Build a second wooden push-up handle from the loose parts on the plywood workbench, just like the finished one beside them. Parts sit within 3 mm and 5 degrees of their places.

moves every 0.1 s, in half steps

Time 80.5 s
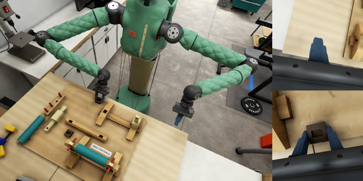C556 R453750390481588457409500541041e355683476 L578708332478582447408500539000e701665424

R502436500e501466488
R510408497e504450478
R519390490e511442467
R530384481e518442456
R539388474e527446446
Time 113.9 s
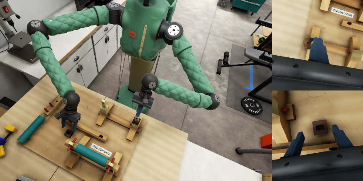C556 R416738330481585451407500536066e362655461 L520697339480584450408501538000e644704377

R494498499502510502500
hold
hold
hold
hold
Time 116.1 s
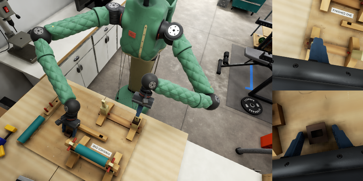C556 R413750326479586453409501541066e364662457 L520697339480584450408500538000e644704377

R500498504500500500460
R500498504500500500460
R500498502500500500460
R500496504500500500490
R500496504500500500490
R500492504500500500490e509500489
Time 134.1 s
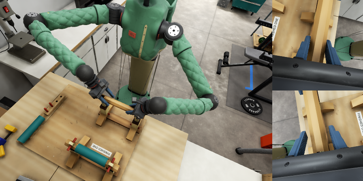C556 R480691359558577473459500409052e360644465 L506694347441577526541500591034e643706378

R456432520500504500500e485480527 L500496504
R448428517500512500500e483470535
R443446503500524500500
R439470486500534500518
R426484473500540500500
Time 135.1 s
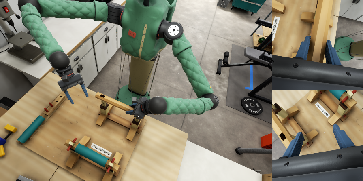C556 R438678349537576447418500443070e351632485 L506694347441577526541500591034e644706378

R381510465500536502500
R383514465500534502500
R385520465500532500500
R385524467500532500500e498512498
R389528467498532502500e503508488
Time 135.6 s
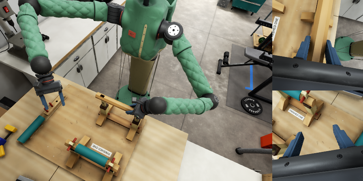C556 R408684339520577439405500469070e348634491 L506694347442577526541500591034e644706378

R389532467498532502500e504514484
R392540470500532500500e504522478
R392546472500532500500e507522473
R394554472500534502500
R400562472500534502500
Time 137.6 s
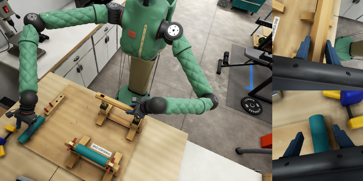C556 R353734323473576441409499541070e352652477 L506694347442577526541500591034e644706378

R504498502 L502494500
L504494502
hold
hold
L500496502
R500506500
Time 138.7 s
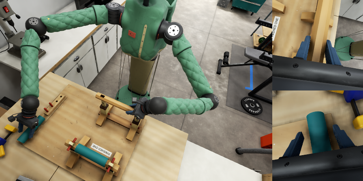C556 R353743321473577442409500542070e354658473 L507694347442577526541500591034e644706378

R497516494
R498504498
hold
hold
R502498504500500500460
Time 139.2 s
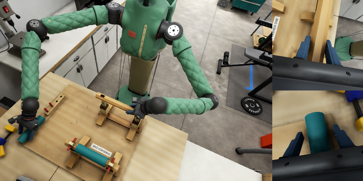C556 R352746319473577442409500542070e355659472 L507694347442577526541500591034e644706378

R502498504500500500460e512508477
R502498502500500500460e512508479
R500496502498500500460e512510481
R500498504500500500490e512514481
R500498504500500500490e512512481
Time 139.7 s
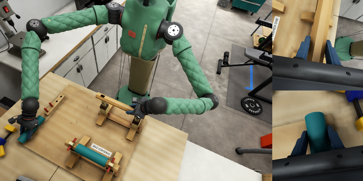C556 R352746319473577442409500542045e355659472 L507694347442577526541500591034e644706378

R502484502500498500490e512504481
R502460504e507494487
R505434507500494500500e505480494
R513414511500486500500e500468502
R525406516500476500500
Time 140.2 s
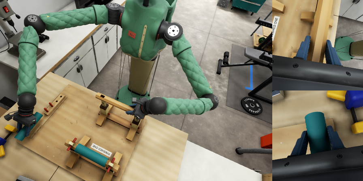C556 R354733320477577440406500535045e353653475 L507695347442577526541500591034e644707378

R536394522500470500500
R551402531500466500500
R559404538500464500500
R566416542500464498500e489480529
R576422545500462498500e492480525
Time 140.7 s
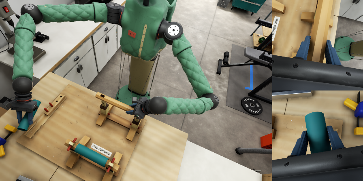C556 R368709328497576435400500506045e348644487 L507694347442577526541500591034e644706378

R583432552500462500500
R589440555502464500500
R591448559502464498500
R595454559500462498500
R595462561500464498500e495504514
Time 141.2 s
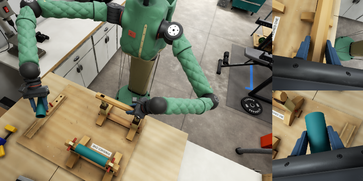C556 R390696342517576438404500474045e345640498 L507694347442577526541500591034e644706378

R597468561500464500500e497500508
R600470566500462500500e497502508
R600478566502462500500e498510502
R600484566502462498500e498514498
R596490563500462498500e501516490
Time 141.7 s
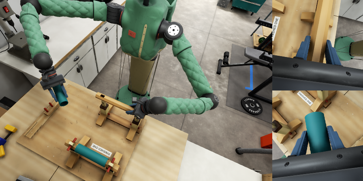C556 R415690358536576447417500444045e343640503 L507694347442577526541500591034e644706378

R590496563500460500500
R587500560502460500500
R581502556502460500500
R572506549500460498500
R560510542500462498500
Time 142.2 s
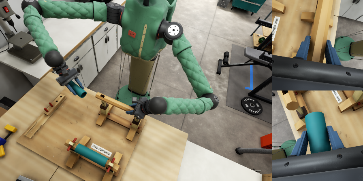C556 R435691372552576462441500419045e343644503 L507694347442577526541500591034e644706378

R549512537500464498500e507524469
R542510524500470500500
R541504510500478500500
R542502498500488500500
R539500490
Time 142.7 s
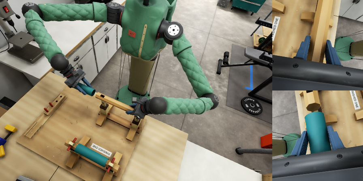C556 R446693374559576473458500409045e344647496 L507694347442577526541500591034e644706378

R527498491
R514496497
R502496502500500500500
hold
hold
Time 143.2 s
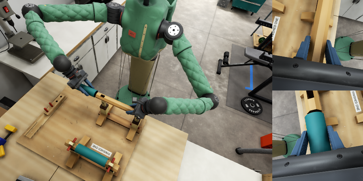C556 R449693373559576474458501409045e345647493 L507694347441577526541500591034e644706378

hold
hold
hold
R498496504
hold
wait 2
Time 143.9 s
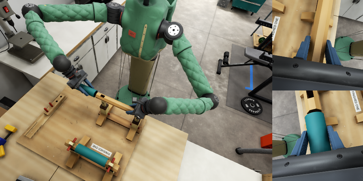C556 R449693373559576474458501409045e345647493 L507694347441577526541500591034e644706378

R506498499500498502500
R513498493500498504500
R517498492
R517498494
R516498496e513498471
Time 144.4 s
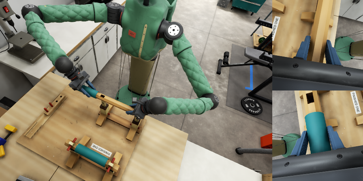C556 R452694371558577474459500409045e347646490 L507694347442577526541500591034e644706378

R514496497
R510496501
hold
hold
hold
R525496492
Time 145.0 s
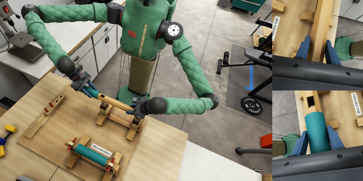C556 R454694371558577474459500409045e348645488 L507694347441577526541500591034e644706378

R552496479
R575498469
R586498464e546490414
R590496464
R588494466
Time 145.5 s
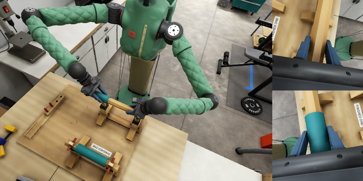C556 R472694362558577474459500409045e356642472 L507694347442577526541500591034e644706378

R583496468
R579496469
R567496474e551496432
R554494479
R540494486
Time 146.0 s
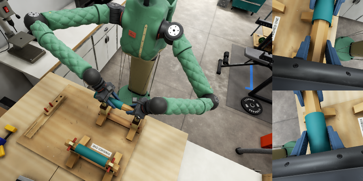C556 R491694354558577474459500409045e367638456 L507694347441577526540500591034e644706378

R529494491 L497496506500500500512
R515494495
hold
L500496504
L502496502
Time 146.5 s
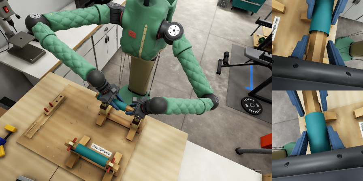C556 R495693352558577474459500409045e370638453 L507694347441577526540500591046e644706378

L515496495
R500496504 L529498489
L540498486
L540496486
L533496489502502500500
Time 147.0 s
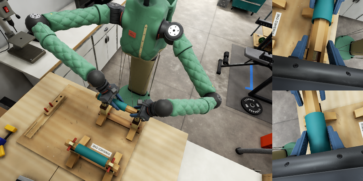C556 R495693352558577474459500409045e370638453 L514694344441576526540500591046e649705381

L527496492
L514496497
hold
hold
L498496504498500500460
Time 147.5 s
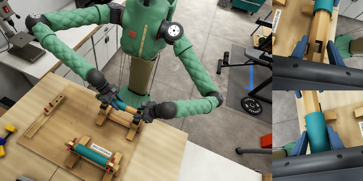C556 R495693352558577474459500409045e370638453 L517694342441576527541499591046e651704382

L500496504498500500460
L500496504500500500460
L500498504500500500460
L498498504500500500490
L498496504500500500490
L498496504500500500490
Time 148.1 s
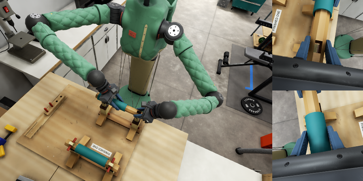C556 R495693352558577474459500409045e370638453 L518694342441576527541499591034e651704382

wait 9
L497496506
hold
hold
hold
R514500497 L500502504
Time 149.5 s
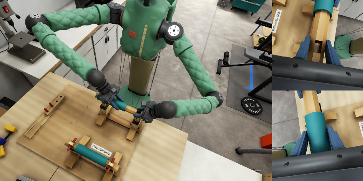C556 R495694352558577474459500409045e370638453 L517694343441576527541500591034e651704382

R531506491 L500508504
R542510486 L500512504
R540510486 L500510504
R535508487 L497508506
R527504491498500500500 L497506506
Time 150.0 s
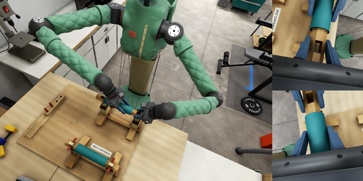C556 R505697348558577474459500409045e377639445 L517697343441576527541500591034e652705383

R516500498 L497502506
hold
hold
hold
R498504502498502498500 L498504502498502498500
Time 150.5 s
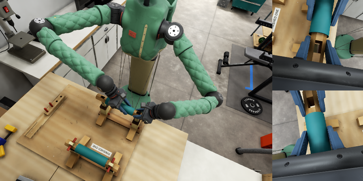C556 R506697348558577474459499409045e378639444 L517698343441576527541500591034e652705383

R498510500e505522490 L498510500496502498500
R498510500498500498500e505522490 L498512502
R498506502e507514491 L498508504498500498500
R498506504 L499506506
R498504504 L499506506
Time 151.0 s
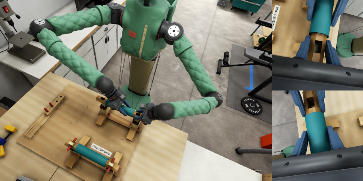C556 R506701347559576473459499409045e378640444 L517701342443578525541501591034e652706383

R498504504 L500506504
R498502504 L500506504
R498500504
hold
hold
hold
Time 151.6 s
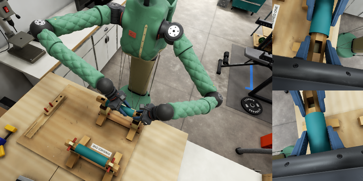C556 R506702347559576473459499409045e378641444 L517702342443578525541501591034e652706384

R498510504 L500512504
R498526504 L500528504
R498538502 L500538504
R498538502 L500538504
R498536504 L500536504
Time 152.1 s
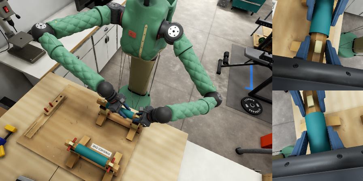C556 R506710347559576473459499409045e378645443 L517711342443578525541501591034e653709385

R498532504 L500532504
R498522504 L500522504
R500510504500500500517 L500508504500502500516
L500502504500500500500
hold
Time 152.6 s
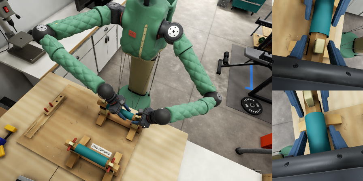C556 R506715347559576473459499409061e378648442 L517715343443578526541500591050e654711387

hold
hold
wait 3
R498496504
R498496504
R500496504
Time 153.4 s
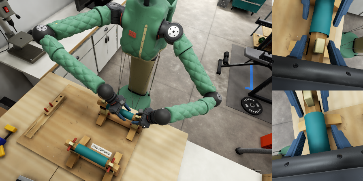C556 R506715347559576473459499409062e378648443 L517715343443578526541500591050e654711387

hold
hold
hold
R485472513 L508480499
R468448519e482484520 L519462494
R454430522498498504500e477470528 L527446491
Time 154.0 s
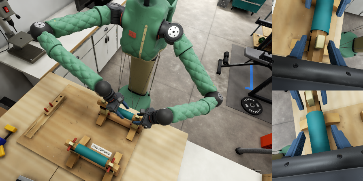C556 R502709349559576473459499409062e376645445 L520711341443578526541500591050e655709387

R454434524497494510500e484470523 L527446492
R448444519498490522500e493470513 L523454492
R446464517499484530500e504464504 L516470496
R436476516499482534500 L508482499
R426478517497482534474 L502492500
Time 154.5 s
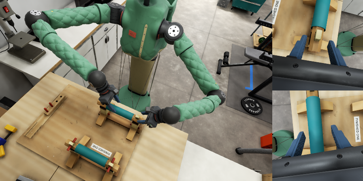C556 R488698353543587477471489405062e372633452 L524703339443578526541500591050e657705386

R412482520497482534500
R401482525497480536500
R393486526497480536500e487468529
R387490527499482536500e485470533
R381494525499482534500e483476535
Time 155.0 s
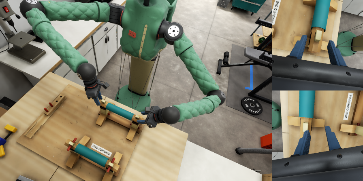C556 R461695359519596480493481402036e367623462 L524703339443578526541500591050e657705386

R379500525497484534500e480484536
R381506525497484534500e478490536
R379508527497482534500e478494536
R379512527499482532500e478498536
R383516525497484532500e481500534
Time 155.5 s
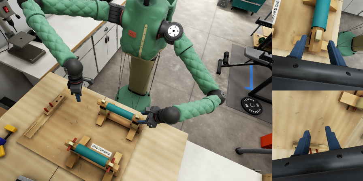C556 R431698364494597478513479403036e360619475 L524703339443578526541500591050e657705386

R383522525497484532500e481504532
R383526523497484532500e481506532
R389530524497484532500e483510527
R389536524497482534500e484516525
R393544522497482534500e484518523
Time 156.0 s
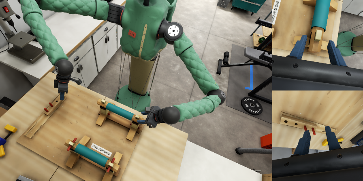C556 R402706369471592473534483407036e354619487 L524703339443578526541500591050e657705386

R396552520497482536500
R408558519497482536500
R418564516497482536500e484548502
R433570512497482534500e482566496
R443572511497484532500e487564491
